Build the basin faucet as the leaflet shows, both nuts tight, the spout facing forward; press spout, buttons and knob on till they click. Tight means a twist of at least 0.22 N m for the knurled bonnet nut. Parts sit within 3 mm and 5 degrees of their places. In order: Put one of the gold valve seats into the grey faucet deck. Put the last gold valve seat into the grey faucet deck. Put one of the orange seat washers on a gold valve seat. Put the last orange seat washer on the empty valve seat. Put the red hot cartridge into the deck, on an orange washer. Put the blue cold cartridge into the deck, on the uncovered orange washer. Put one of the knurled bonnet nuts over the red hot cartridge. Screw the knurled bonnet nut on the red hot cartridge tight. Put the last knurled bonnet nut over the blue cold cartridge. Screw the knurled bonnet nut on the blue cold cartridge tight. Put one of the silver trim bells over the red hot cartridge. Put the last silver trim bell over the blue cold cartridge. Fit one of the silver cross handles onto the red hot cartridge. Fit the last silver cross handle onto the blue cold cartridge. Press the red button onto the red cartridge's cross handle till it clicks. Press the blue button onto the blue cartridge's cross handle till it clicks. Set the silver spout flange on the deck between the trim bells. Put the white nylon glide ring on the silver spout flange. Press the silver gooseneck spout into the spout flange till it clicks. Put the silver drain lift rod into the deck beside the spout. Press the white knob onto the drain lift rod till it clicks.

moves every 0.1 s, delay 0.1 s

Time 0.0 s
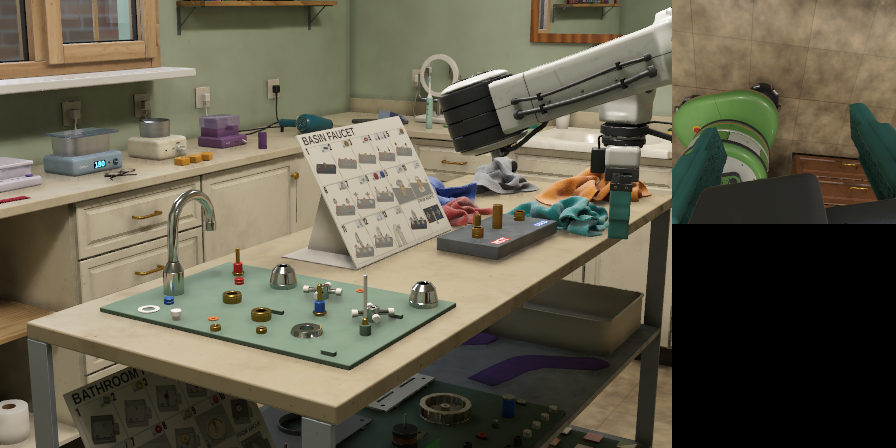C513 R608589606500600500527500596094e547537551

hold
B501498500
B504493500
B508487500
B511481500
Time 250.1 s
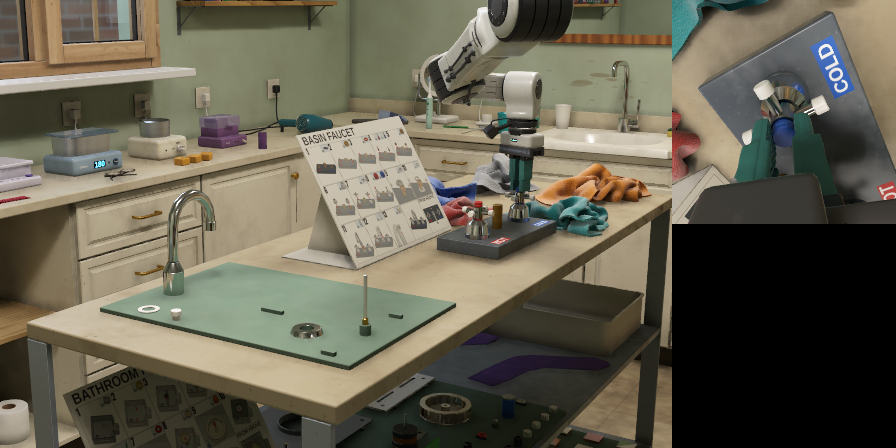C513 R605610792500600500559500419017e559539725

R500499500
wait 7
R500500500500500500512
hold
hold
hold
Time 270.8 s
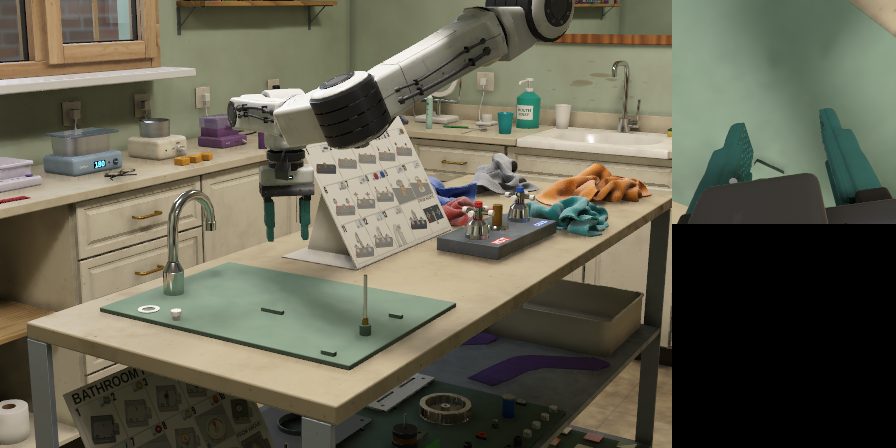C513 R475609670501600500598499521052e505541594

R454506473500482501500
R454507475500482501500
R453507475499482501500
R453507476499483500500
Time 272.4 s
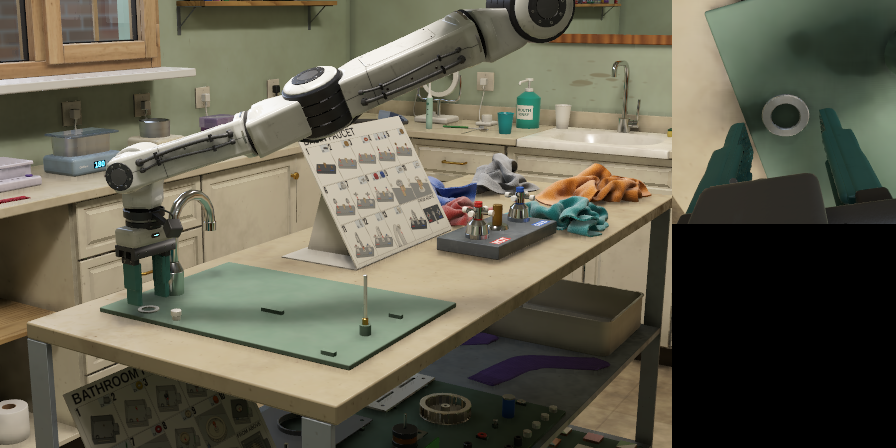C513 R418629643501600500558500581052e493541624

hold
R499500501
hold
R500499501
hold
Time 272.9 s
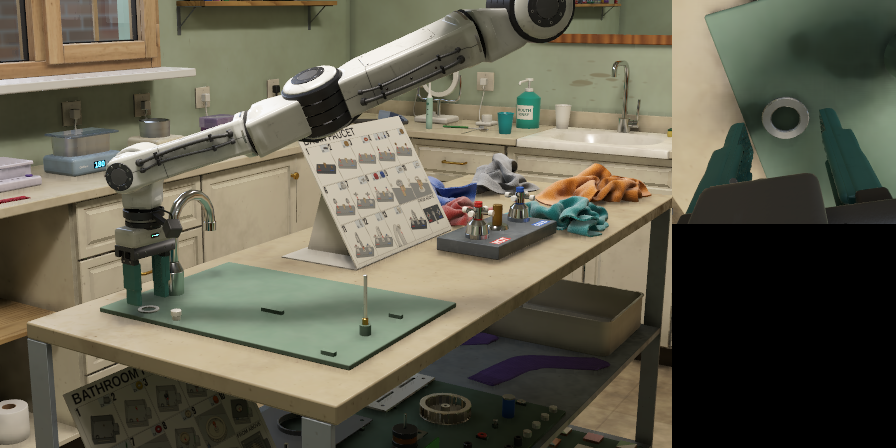C513 R418629644501600500558500581052e493541625

hold
hold
R500501500
R500503501
R500505501
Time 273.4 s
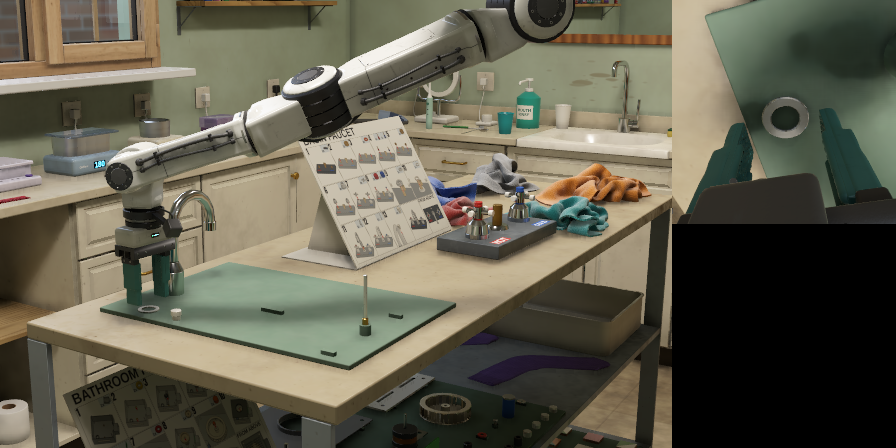C513 R418629644500600500558500581052e493541625

R500505501
R500505501
R500505501
R501506500
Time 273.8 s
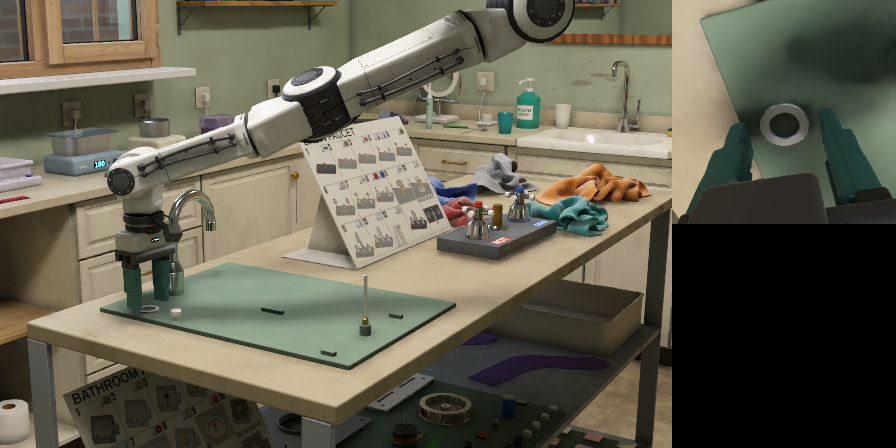C513 R418631644501600500558500581052e493542628

R501505500
R500505500
R500505500
R500505500
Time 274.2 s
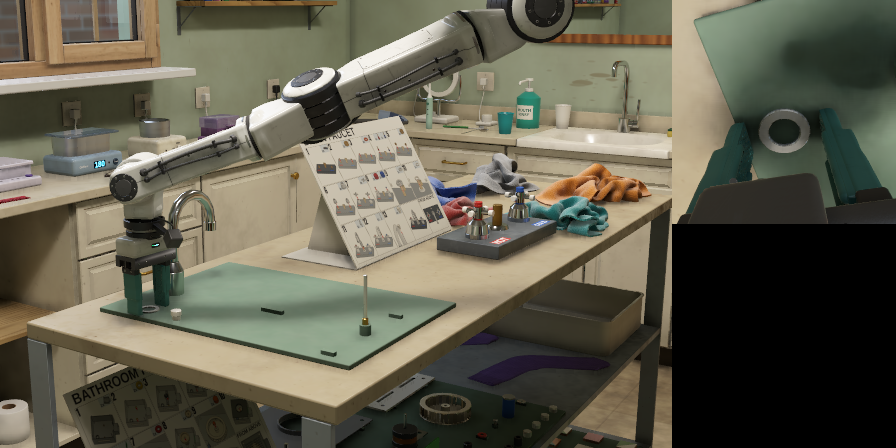C513 R418633644501600500558500581052e493543631

R500500500
hold
hold
hold
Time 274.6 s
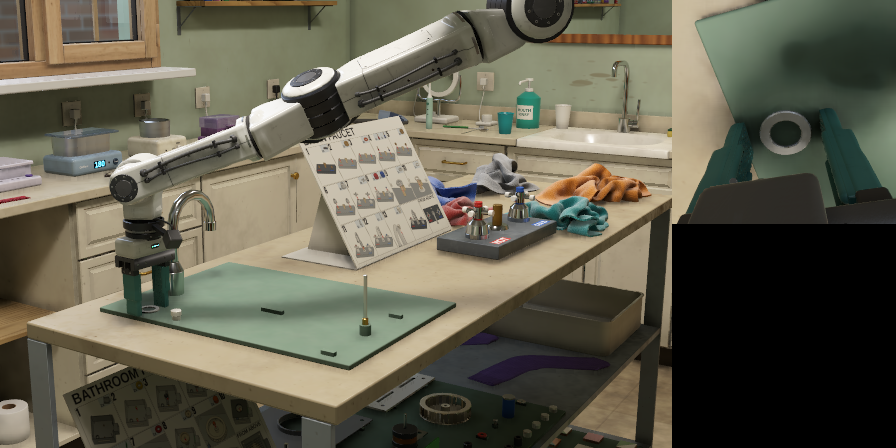C513 R418633644500600500558500581052e493542631

hold
hold
R501500500500500500481
hold
hold
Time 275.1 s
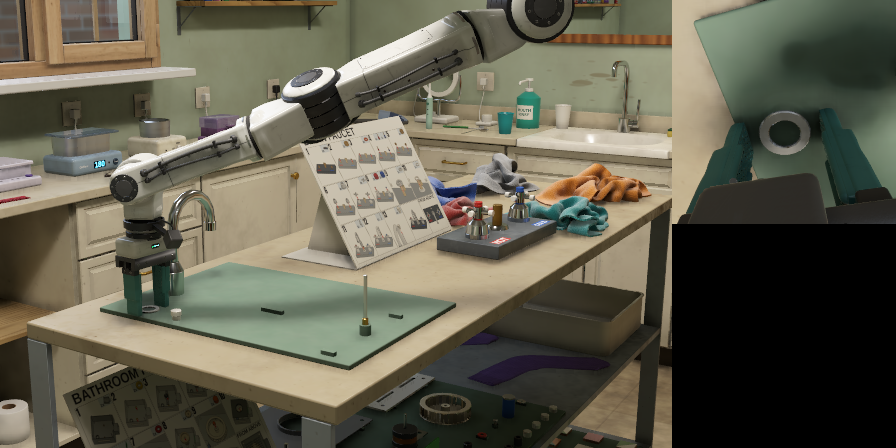C513 R418633644500600500558500581052e493543631

hold
hold
hold
hold
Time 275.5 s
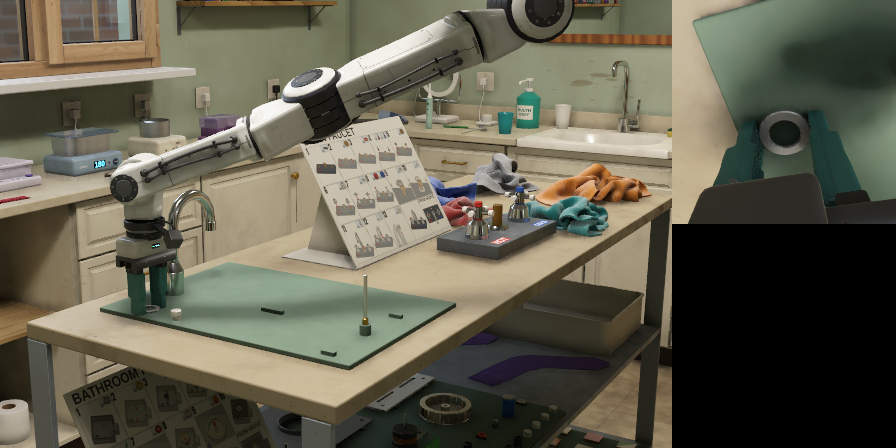C513 R418633644500600500558500581036e493543630

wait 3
R500491500
R501481501
R504470502500502500500
R509464505501505500500
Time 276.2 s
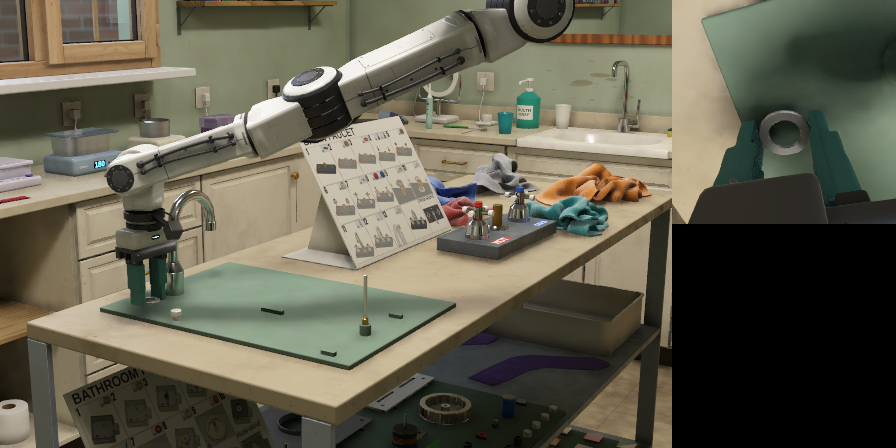C513 R418628645500600500559500581036e493542626

R518461509501508500500
R527463514501510500500e510491461
R535468520500513500500
R540474524501515500500
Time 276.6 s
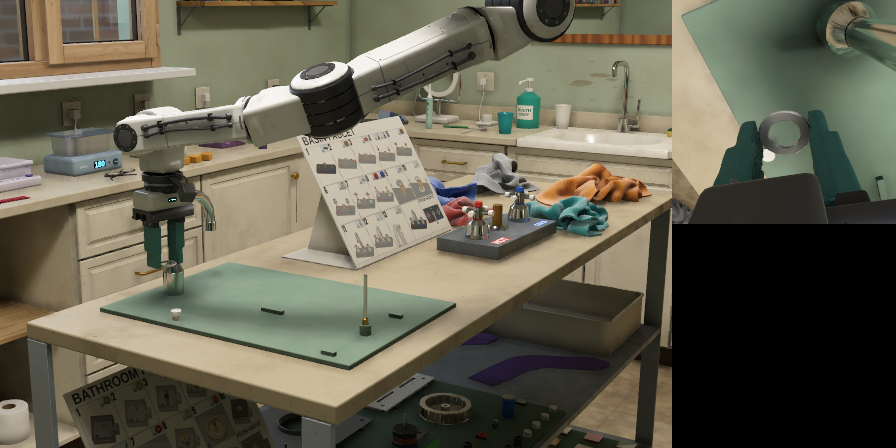C513 R427612649499600500568501573036e497539608

R544481527501517500500
R545485528501518500500
R545488529501518500500e505499489
R545490530501517500500
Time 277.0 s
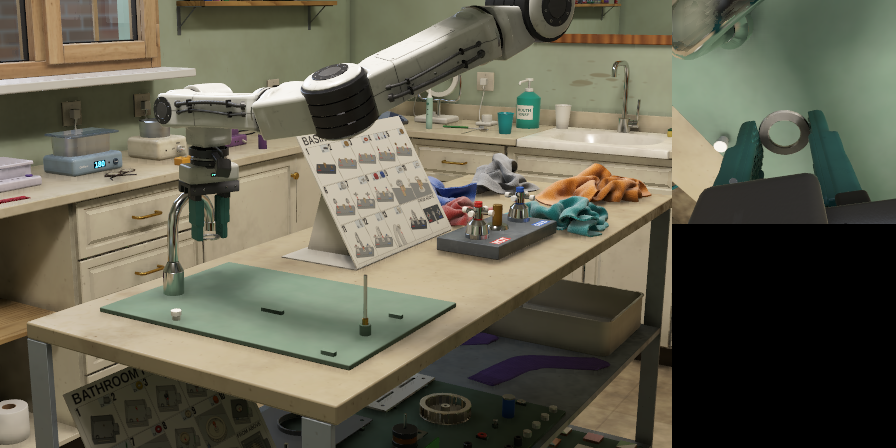C513 R446604661497600502585501553036e501539598

R546491530501518499500
R545492531501518499500
R545494531501518500500
R545495532502518500500e497501507
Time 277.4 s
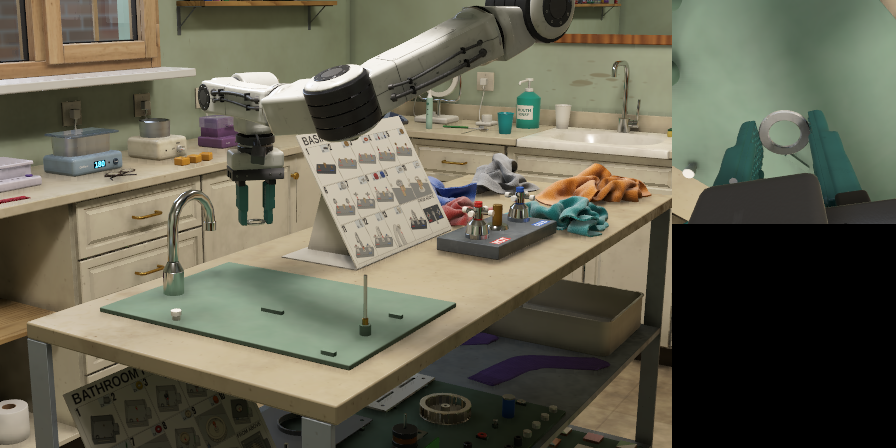C513 R465601673498600504596501530036e502539596

R545495532502518500500
R545496532501518500500
R545497532501517500500
R544497532501517499500
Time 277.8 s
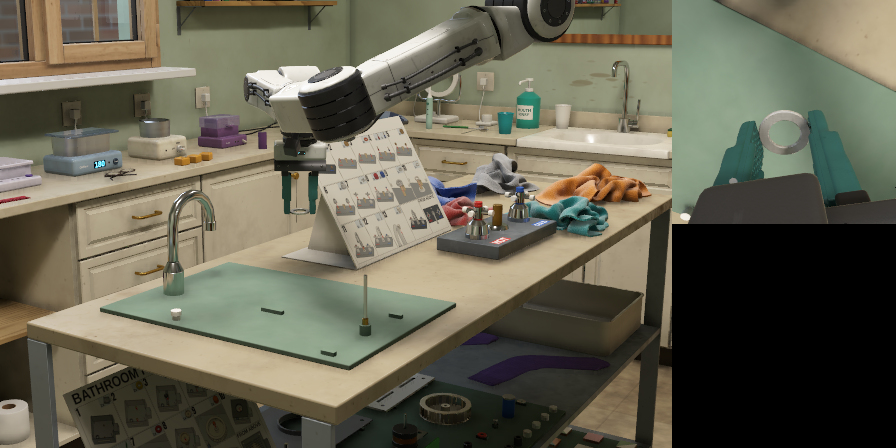C513 R485599687498600506600502503036e500540601

R544497532501518499500
R544497532501518500500e489501529
R544498532502517500500e489500532
R543498532502517499500e491503536
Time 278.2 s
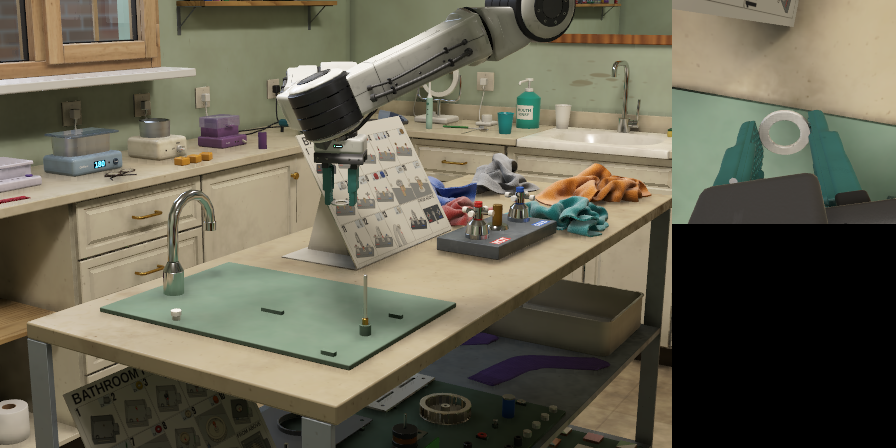C513 R504598701500600508597502477036e496541612

R544498532501517499500
R544498533501517499500
R544499533501518499500
R543500533502518499500
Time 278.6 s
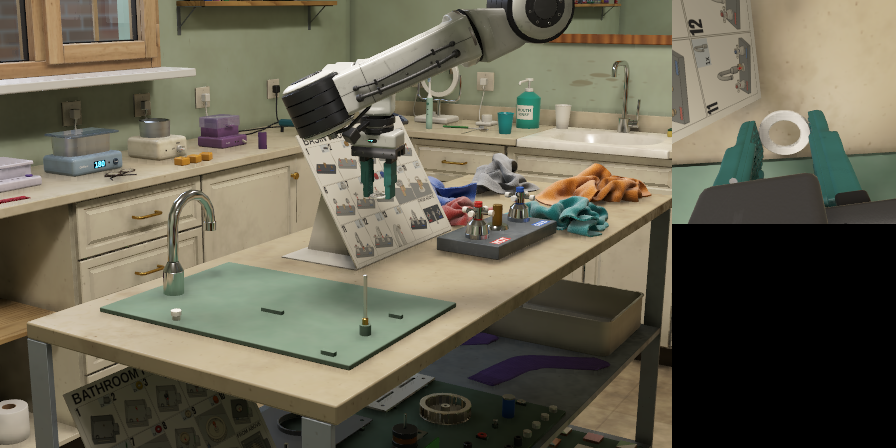C513 R523597715504600509588501452036e493543630

R543500533502517499500
R542500534502517500500
R542500534501518500500e507499552
R543501533501517499500e510498551
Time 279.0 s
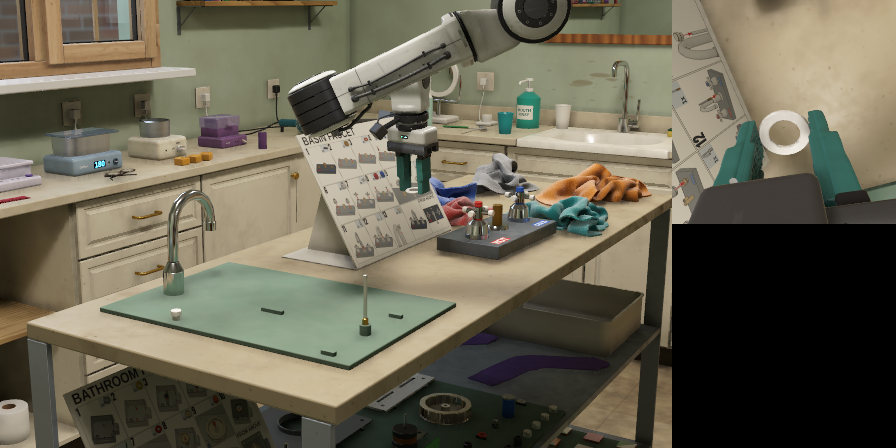C513 R541597730507599509572501431036e494545651

R543502534501517499500e514499550
R542502534501517499500e518500549
R542502534501517498500e520499547
R542504534502518498500
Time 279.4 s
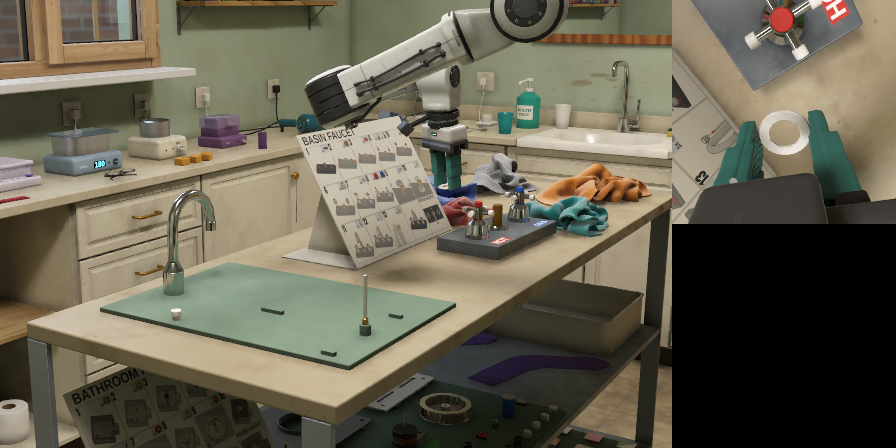C513 R560598745511599507552501414036e500544674

R541505535502518499500
R540506535501517499500
R539508535501516499500
R538510534501515499500
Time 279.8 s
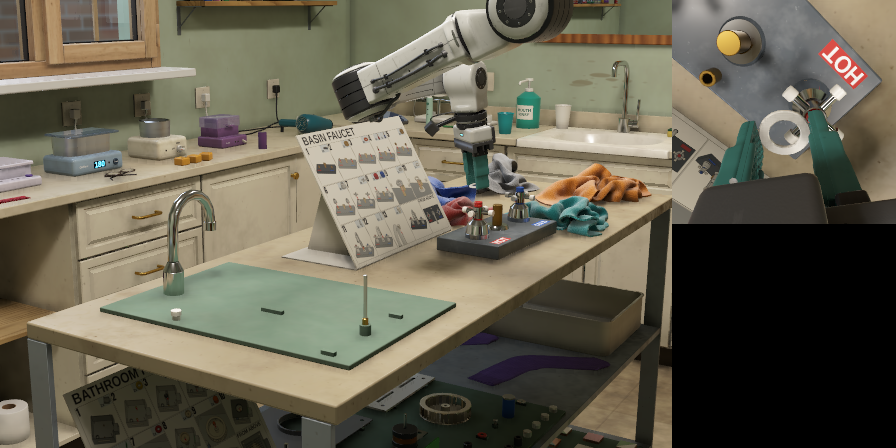C513 R578601760514599505527501404036e512544694

R533514530501512499500e532499530
R526516525501509499500e527499523
R516516517501506499500e519503513
R508514509501504500500
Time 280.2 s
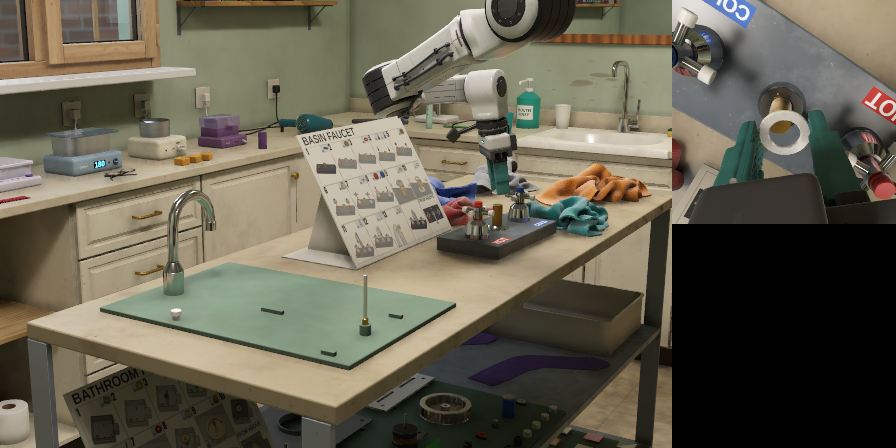C513 R591607772516599503510501401036e526543708

R502509503
R500503501
hold
hold
hold
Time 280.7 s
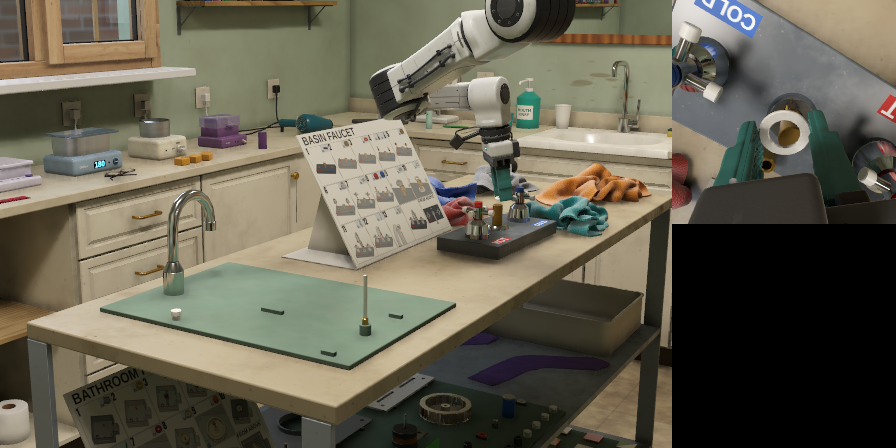C513 R592610773516599503508502400036e529545709

hold
hold
R500500499
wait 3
R496502499
R492503498
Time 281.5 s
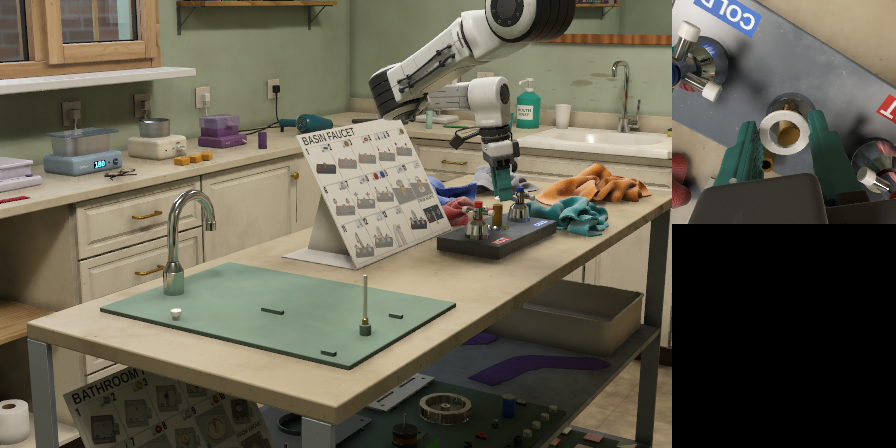C513 R592610773516599503508502400036e529545709

R490504498
R492504498
R495504499500500501500
R499504500
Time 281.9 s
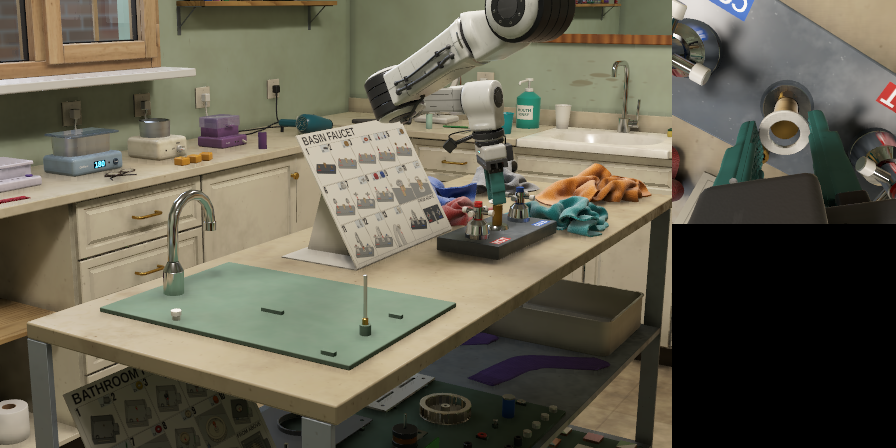C513 R589612772516599503508502400036e527546707

R501504500
R502503500
R502502500
R502502500
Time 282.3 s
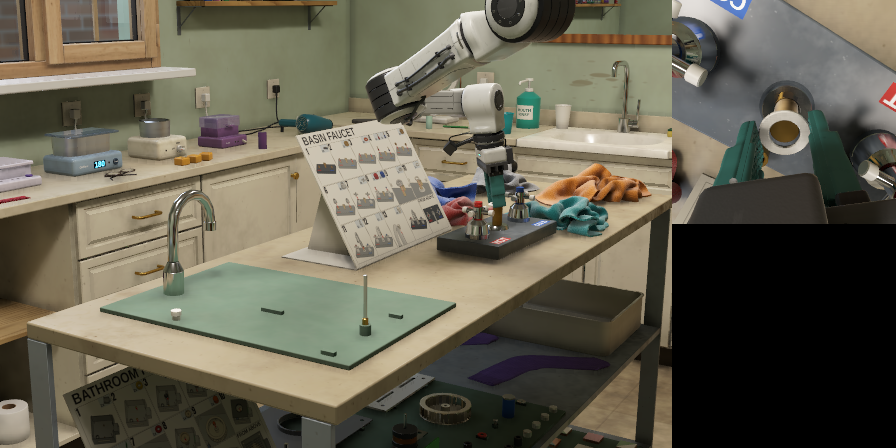C513 R589614772516599503508502400036e528546707

R501502499
R501503499
R500503500
R500503500
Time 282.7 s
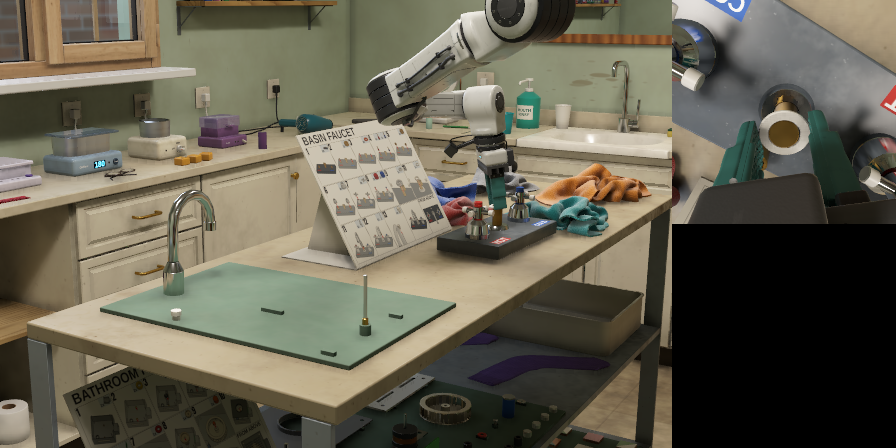C513 R589615772516599503508502400036e528547707

hold
hold
hold
R499503500500500503500
R499506500499500506500
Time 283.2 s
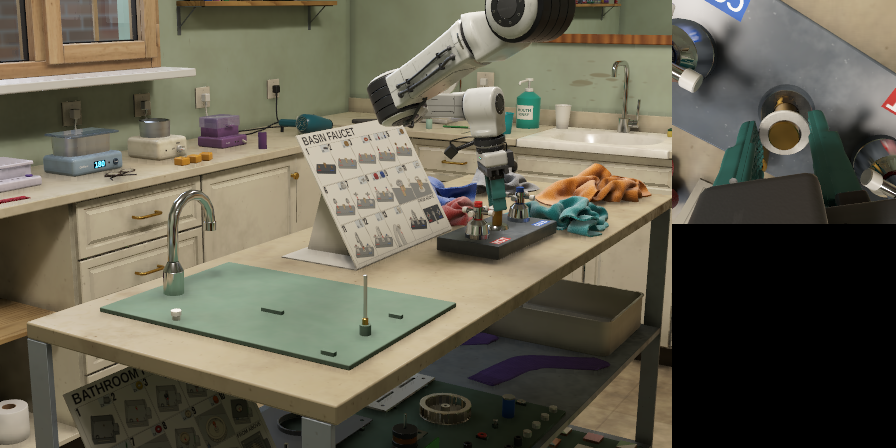C513 R589616772516599503508502400036e528547707

R500509500499500507500
R500510500500500507500
R500511499500500507500
R499511500500500506500
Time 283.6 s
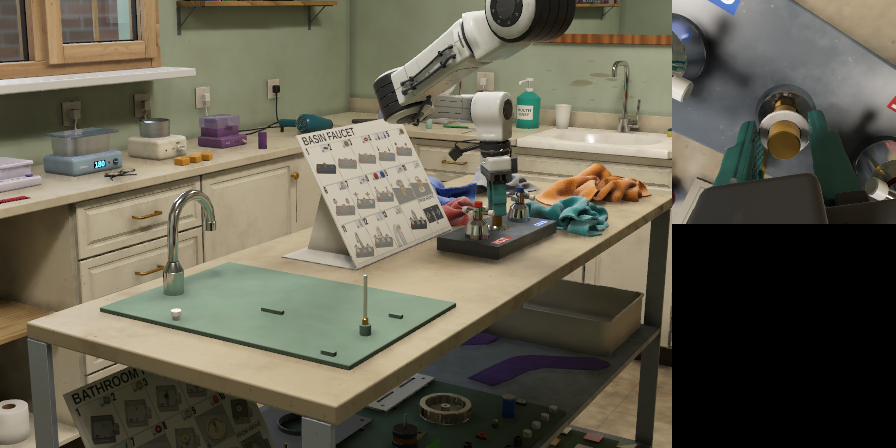C513 R589619772506600502508502400036e532547710

R500511500499500504500
R500509499
R500505499
R500503500
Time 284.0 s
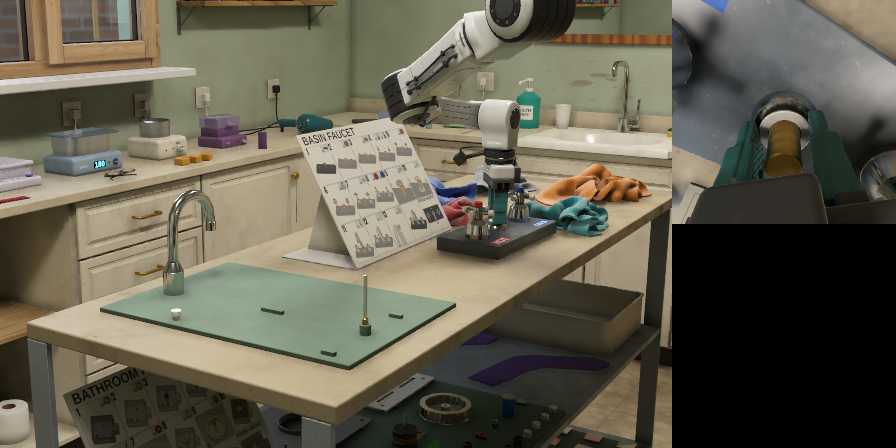C513 R589624772500600501508501400036e535547711

hold
hold
hold
R500499500500500500512
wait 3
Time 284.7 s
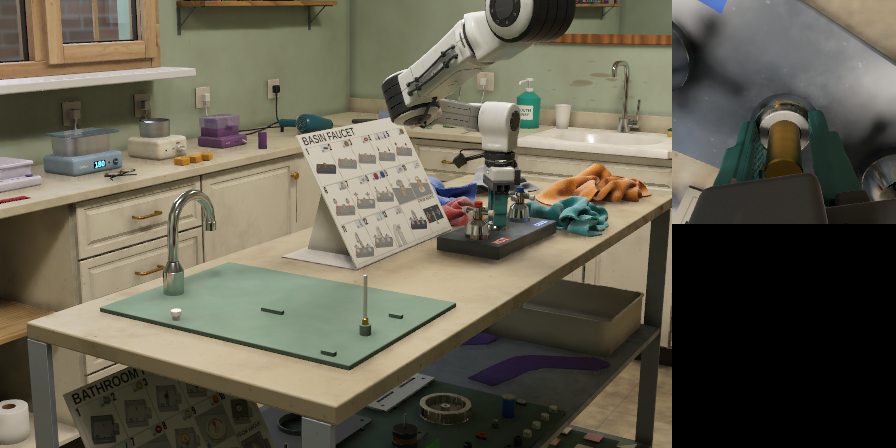C513 R589625772500600501508501400036e535548711

hold
hold
hold
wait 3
R500493499
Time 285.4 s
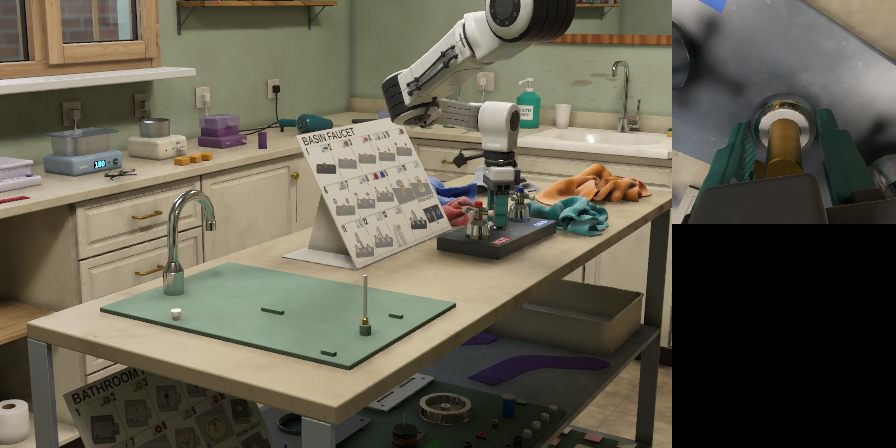C513 R589625772500600501508501400048e535548711

R500484499e494490502
R500474500
R499468500500500500497
R493465496500497500500
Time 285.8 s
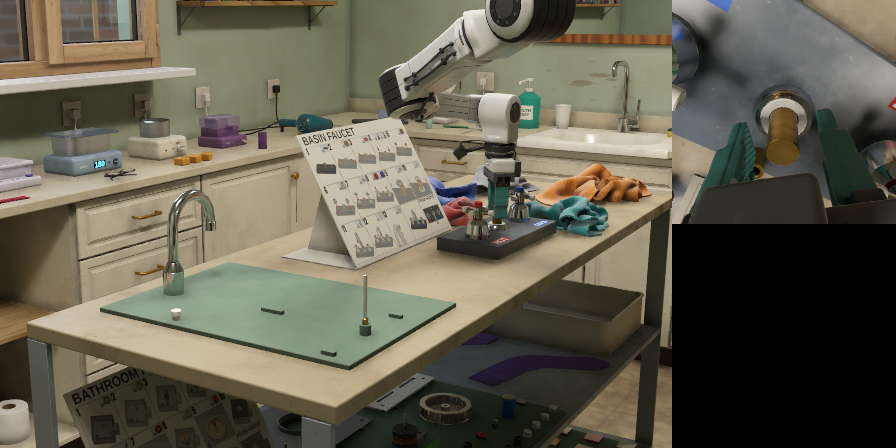C513 R589618772500600502508502400048e533544712

R485465491500493500500
R476470485500488500500
R468476481499484500500e469491480
R467484480499482500500e471494478
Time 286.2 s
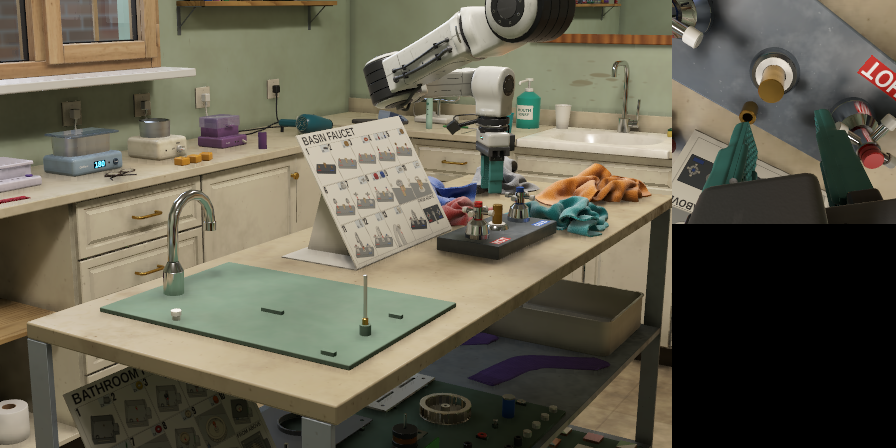C513 R583604769500600502518502402045e524539709

R470489482499481500500
R473491483499481500500
R474492484499481500500
R475493485499481500500
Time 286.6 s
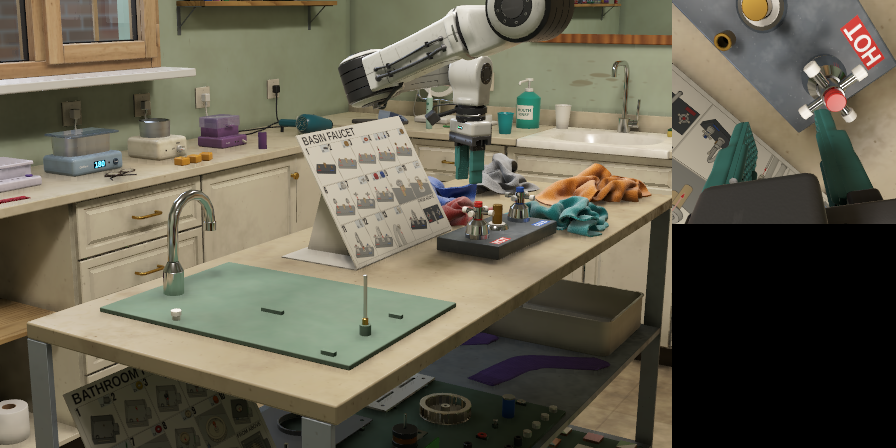C513 R570598761500600502545502411045e513538699

R475494485500481500500
R475494484500481500500
R475494484499481500500e485499479
R475494485499480500500
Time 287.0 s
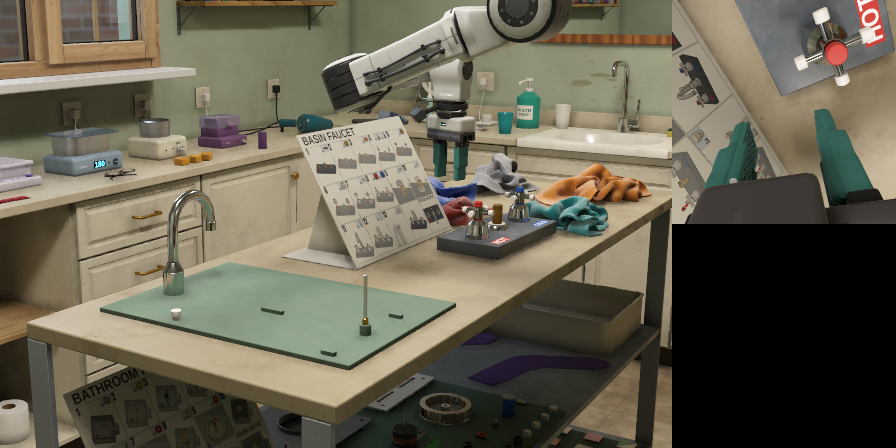C513 R558595754499600502568502427045e506540689

R474494484500480500500
R474494484500481500500
R474494485499481500500
R475495485499481500500
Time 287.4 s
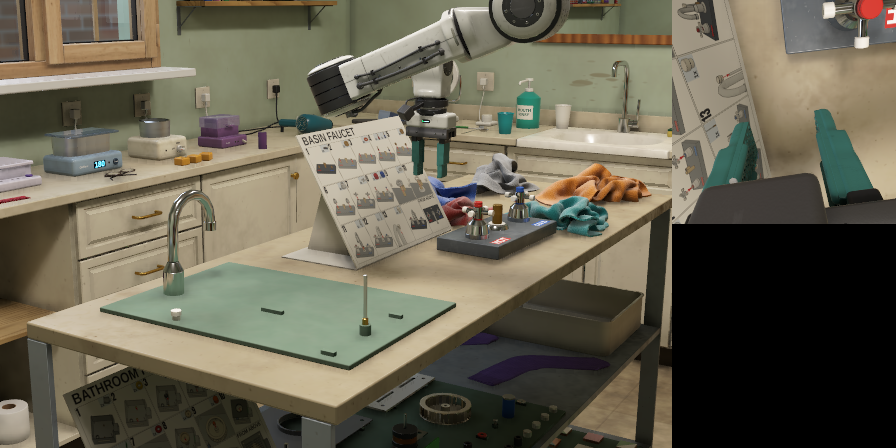C513 R547593747499600501587501451045e500540679

R475495484500481500500
R475495484500481500500
R474495484500481500500e492499477
R474495485499481500500
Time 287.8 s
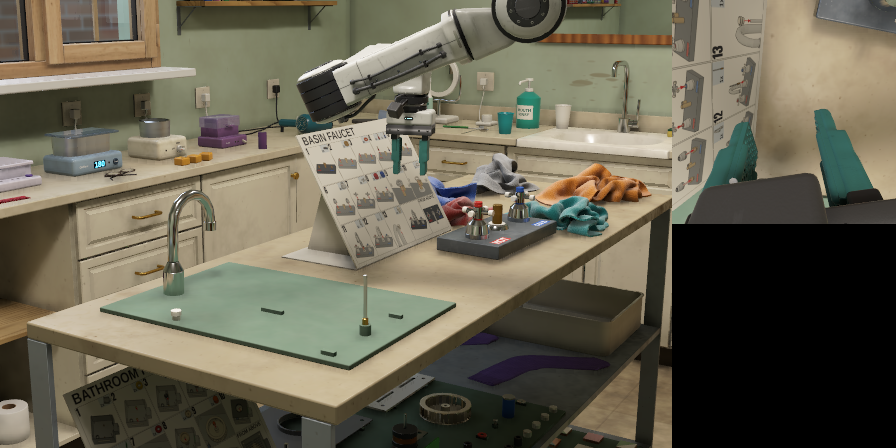C513 R536590740499600501597501478045e496541668

R475495484499481500500
R475495484500481500500e490490477
R474495484500481500500e489485477
R474495485500481500500e493492477
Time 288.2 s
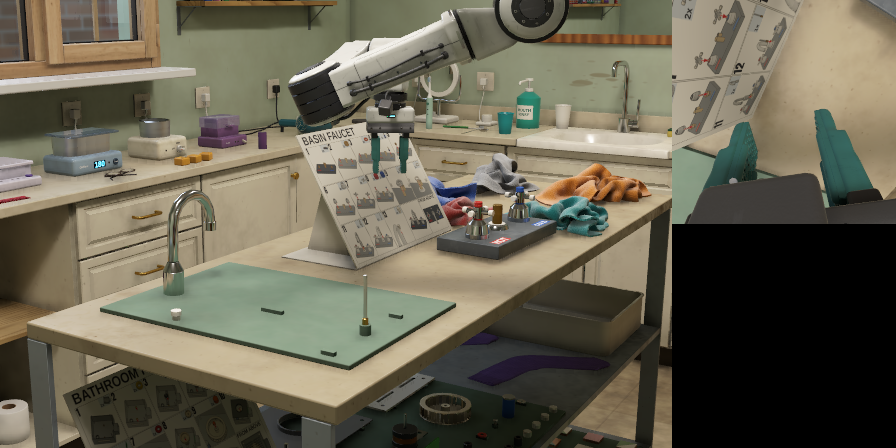C513 R525588733499600500600501507045e493540658

R475496485500481500500e497499478
R474496484500481500500e498500478
R474495484500481500500
R475495484500481500500
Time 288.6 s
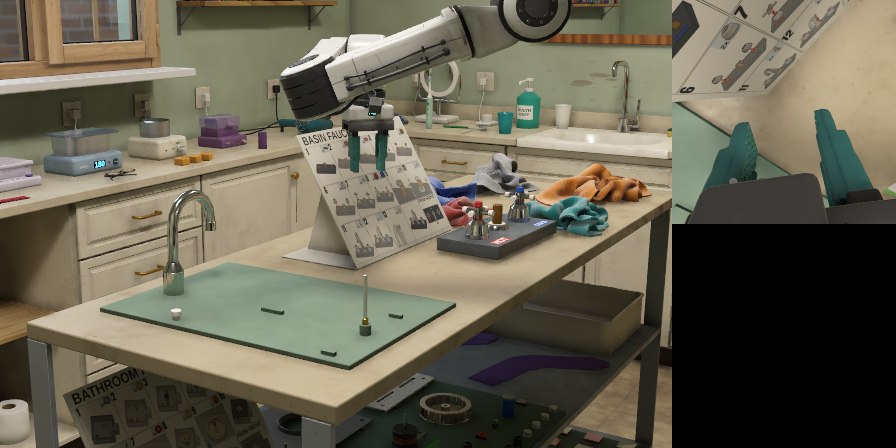C513 R513587726499600500594501535045e491538648

R475496485500480500500
R474496485499480500500e495488481
R474495484499481500500e494483481
R474495484500481500500e497490481
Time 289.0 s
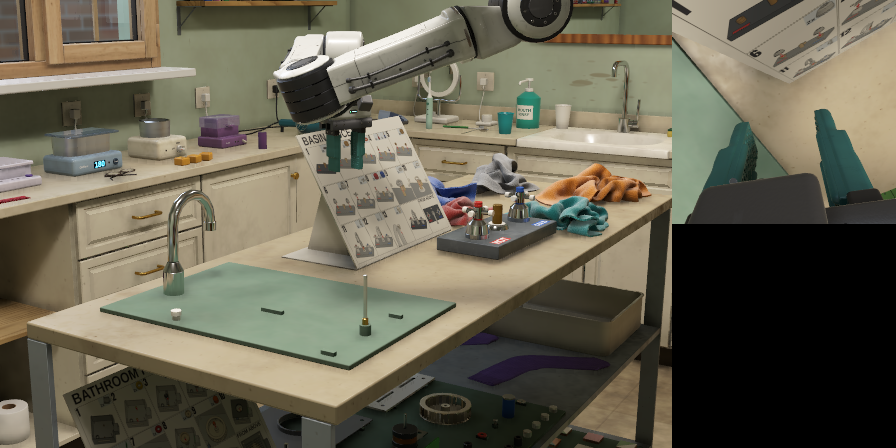C513 R502585720500600500579501561045e490536639

R475496484500481500500
R474495484500481500500
R474495484500481500500
R474496485500481500500
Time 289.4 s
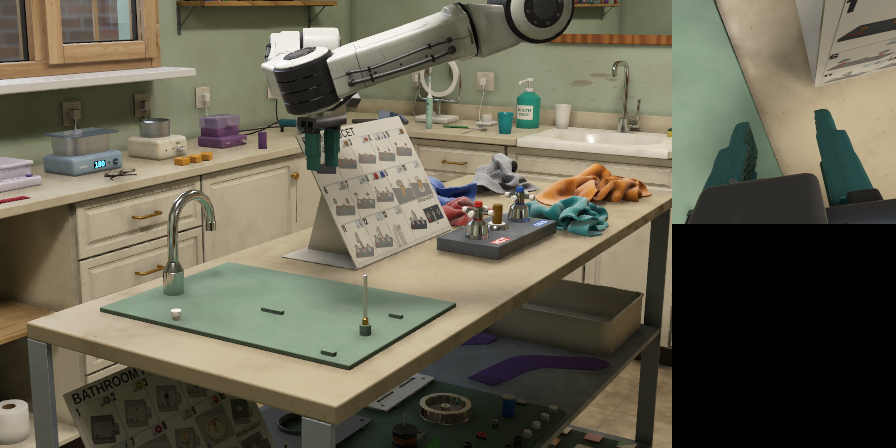C513 R491583713500600499558501581045e489534631

R475496485500481500500
R475496484500481500500
R474496484500481500500e501496487
R474496484500481500500e501495489
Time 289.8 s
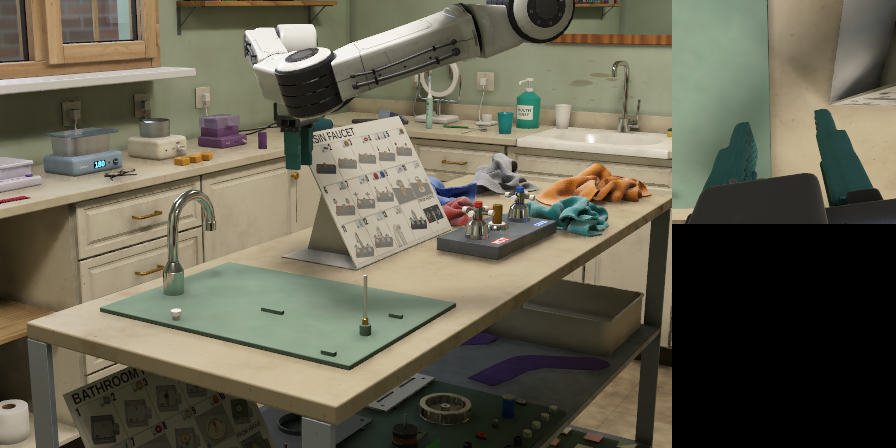C513 R480581706500600500533500595045e490534625

R474496484500481500500e501496490
R475497485500481500500
R474496485500480501500
R474496484500480501500
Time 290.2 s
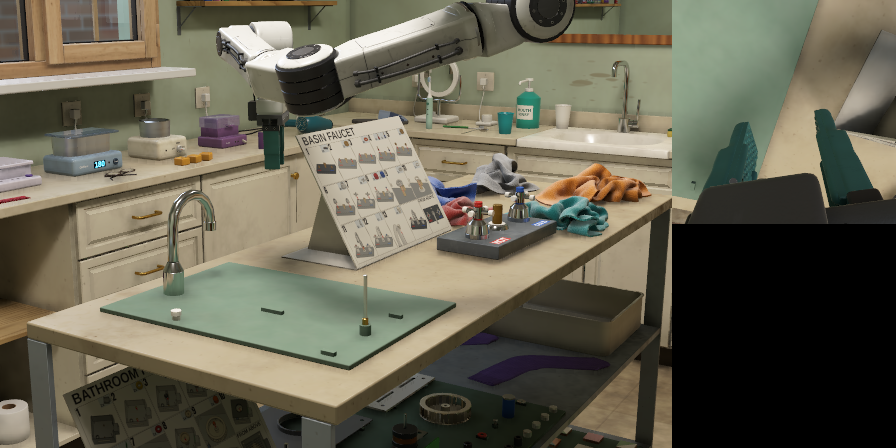C513 R468580699501600500504500600045e491532621

R475497484500481500500
R475497484500481500500
R474497484500481500500
R474497484500481500500
